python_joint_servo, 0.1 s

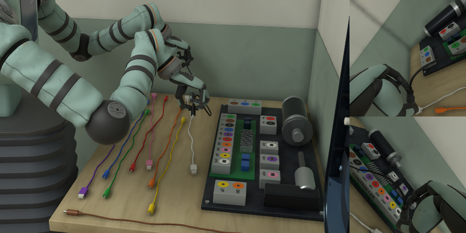R joints 50 25 -50 108 60 -131 119, 491 -63 994, 8 -7 -99, 98 -18 9, 3, tips 15 27 91, 16 47 92, 5 37 53. L joints 23 38 -12 118 54 -114 78, 490 298 993, 6 6 -100, -97 -25 -7, 3, tips 14 -27 91, 16 -47 92, 5 -38 53. Torso joints 331. Base. Camera 341 -1211 1484, 8 91 -40, 100 -8 1
right.servo_j([0.876, 0.431, -0.866, 1.893, 1.043, -2.288, 2.069])
right.gripper.move(0.003)
right.move_thumb(0.015, 0.027, 0.091)
right.move_index(0.016, 0.047, 0.092)
right.move_middle(0.005, 0.037, 0.053)
left.servo_j([0.396, 0.661, -0.210, 2.057, 0.940, -1.996, 1.370])
left.gripper.move(0.003)
left.move_thumb(0.014, -0.027, 0.091)
left.move_index(0.016, -0.047, 0.092)
left.move_middle(0.005, -0.038, 0.053)
torso.move(0.331)
base.move(0.000, 0.000, 0.000)

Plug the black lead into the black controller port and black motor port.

right.servo_j([0.857, 0.438, -0.859, 1.939, 1.053, -2.326, 2.094])
right.gripper.move(0.000)
right.move_thumb(0.017, 0.046, 0.079)
right.move_index(0.019, 0.029, 0.080)
right.move_middle(0.005, 0.038, 0.053)
left.servo_j([0.384, 0.658, -0.206, 2.099, 0.948, -2.032, 1.395])
left.gripper.move(0.000)
left.move_thumb(0.017, -0.046, 0.079)
left.move_index(0.019, -0.029, 0.079)
base.move(0.012, 0.005, 0.017)
